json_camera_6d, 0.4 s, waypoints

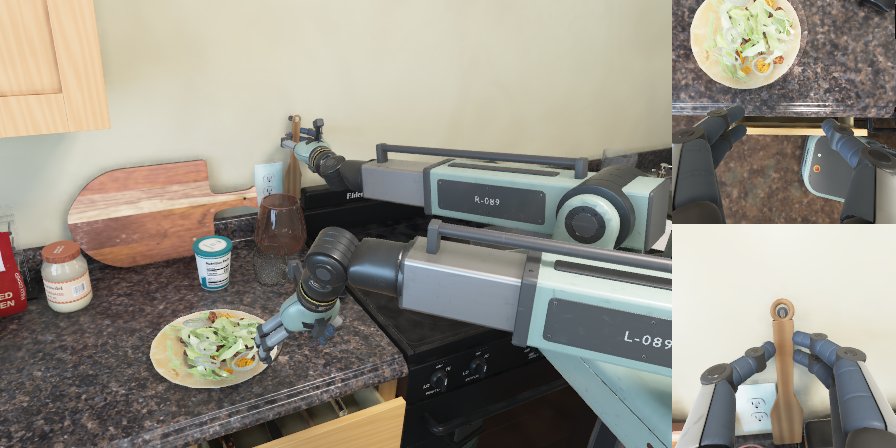R -99 -222 1382, -42 -46 79, 90 -12 41, 17, tips 0 -17 145, 12 17 146, -12 16 147. L -66 196 891, -25 63 73, 91 -11 41, 85, tips 0 52 145, 12 -51 147, -12 -50 146. Camera 707, 5 -89 -45
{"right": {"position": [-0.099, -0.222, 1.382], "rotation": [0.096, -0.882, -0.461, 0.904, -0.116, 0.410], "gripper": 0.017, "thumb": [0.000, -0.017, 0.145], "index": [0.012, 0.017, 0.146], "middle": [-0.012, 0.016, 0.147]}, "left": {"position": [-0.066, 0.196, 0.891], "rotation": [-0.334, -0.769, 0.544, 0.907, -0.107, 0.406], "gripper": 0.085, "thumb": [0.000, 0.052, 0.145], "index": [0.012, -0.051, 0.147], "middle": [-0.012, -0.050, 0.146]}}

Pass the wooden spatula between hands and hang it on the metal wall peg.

{"right": {"position": [-0.105, -0.222, 1.392], "rotation": [0.087, -0.884, -0.460, 0.905, -0.122, 0.407], "gripper": 0.002, "thumb": [0.000, -0.002, 0.138], "index": [0.012, 0.005, 0.142], "middle": [-0.012, 0.001, 0.141]}, "left": {"position": [-0.066, 0.196, 0.891], "rotation": [-0.334, -0.769, 0.544, 0.908, -0.107, 0.406], "gripper": 0.086, "thumb": [0.000, 0.052, 0.145], "index": [0.012, -0.051, 0.147], "middle": [-0.012, -0.051, 0.146]}}
